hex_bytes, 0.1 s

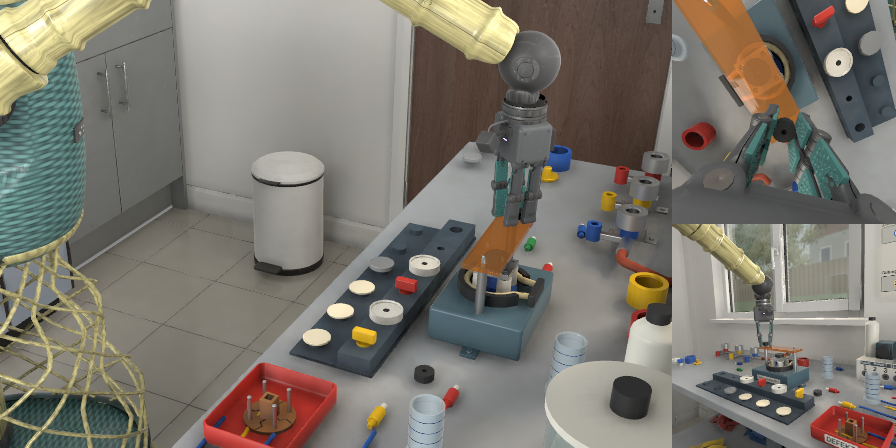R 280 589 1245, 1 100 0, -32 0 95, 24. Camera 747, 0 45 90, 100 -1 0

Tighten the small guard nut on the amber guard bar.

8017FF8007FF80179ED6A
